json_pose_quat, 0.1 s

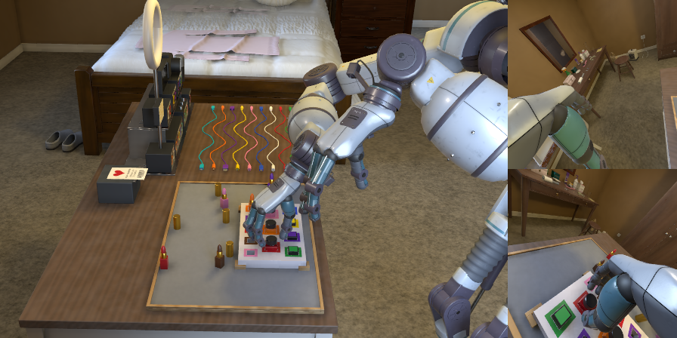R 682 -156 69, 0 0 -100, 100 0 0, 45, tips 22 25 153, 34 90 155, 9 91 155. L 749 258 432, 0 0 -100, -94 -34 0, 119, tips 22 14 152, 30 -130 154, 6 -130 154. Camera 1245 1068 962, -34 -82 -46, -93 38 2
{"right": {"position": [0.682, -0.156, 0.069], "rotation": [0.001, -0.708, -0.706, 0.000], "gripper": 0.045, "thumb": [0.022, 0.025, 0.153], "index": [0.034, 0.090, 0.155], "middle": [0.009, 0.091, 0.155]}, "left": {"position": [0.749, 0.258, 0.432], "rotation": [0.000, 0.819, -0.574, -0.001], "gripper": 0.119, "thumb": [0.022, 0.014, 0.152], "index": [0.030, -0.130, 0.154], "middle": [0.006, -0.130, 0.154]}}

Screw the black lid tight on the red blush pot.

{"right": {"position": [0.681, -0.157, 0.069], "rotation": [0.001, -0.596, -0.803, 0.000], "thumb": [0.021, 0.025, 0.153], "index": [0.034, 0.091, 0.155]}}
